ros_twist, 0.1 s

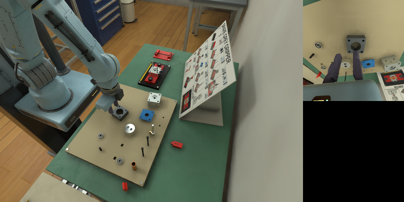R 404 25 73, 0 0 -100, 0 100 0, 30. Base. Camera 712 -303 602, -26 58 -77, 92 38 -2

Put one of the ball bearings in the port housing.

twist: {linear: {x: -0.027, y: -0.234, z: -0.024}, angular: {x: 0.00, y: 0.00, z: 0.00}}
gripper: {position: 0.030}
cmd_vel: {linear: {x: 0.000, y: 0.000}, angular: {z: 0.00}}
